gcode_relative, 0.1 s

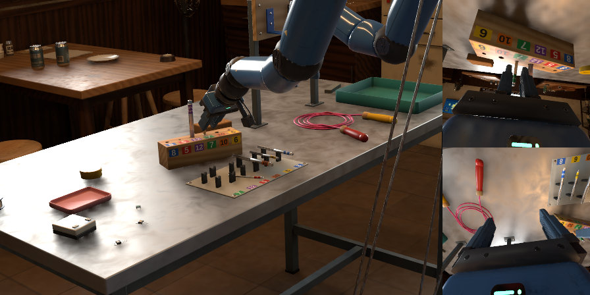R 530 -314 185, 0 0 -100, 0 100 0, 94. L 680 -88 98, 68 -18 -71, 26 97 0, 20. Camera -536 1305 628, 61 -73 -31, -77 -63 -6

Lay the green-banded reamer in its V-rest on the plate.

T2 G91 G1 X4.6 Y-1.2 Z-0.5
